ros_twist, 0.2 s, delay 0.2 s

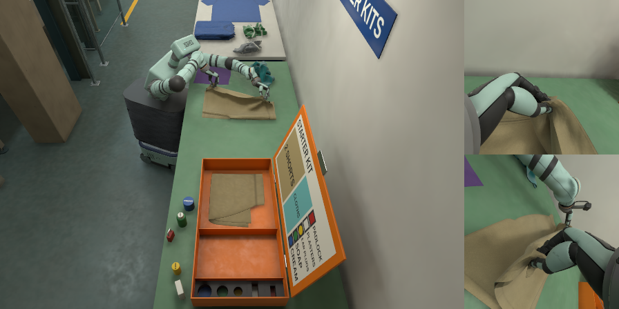R 490 -39 119, 10 -25 -96, 92 38 0, 0, tips 13 31 105, 18 41 105, 3 40 106. L 826 -13 97, 26 -85 -46, -95 -30 0, 0, tips 12 -31 105, 19 -42 106, 4 -43 104. Base. Camera 1201 -1497 1238, -25 62 -74, 93 37 0

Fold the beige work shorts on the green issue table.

right_twist: {linear: {x: 0.004, y: -0.011, z: -0.003}, angular: {x: 0.00, y: 0.00, z: 0.00}}
right_gripper: {position: 0.000}
right_thumb: {thumb_x: 0.000, thumb_y: 0.000, thumb_z: 0.000}
right_index: {index_x: 0.000, index_y: 0.000, index_z: 0.000}
right_middle: {middle_x: 0.000, middle_y: 0.000, middle_z: 0.000}
left_twist: {linear: {x: 0.002, y: -0.011, z: -0.005}, angular: {x: 0.00, y: 0.00, z: 0.00}}
left_gripper: {position: 0.000}
left_thumb: {thumb_x: 0.000, thumb_y: 0.000, thumb_z: 0.000}
left_index: {index_x: 0.000, index_y: 0.000, index_z: 0.000}
left_middle: {middle_x: 0.000, middle_y: 0.000, middle_z: 0.000}
cmd_vel: {linear: {x: -0.002, y: 0.005}, angular: {z: 0.00}}
